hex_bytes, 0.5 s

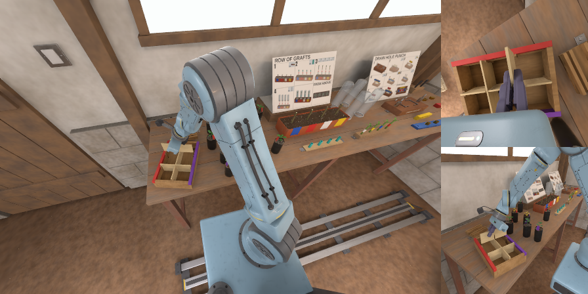R -229 521 441, -58 81 4, 6 -1 100, 3. Camera 633, 0 77 64, 100 0 0

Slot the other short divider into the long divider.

7AE7EC86D7FF7F2800FFF
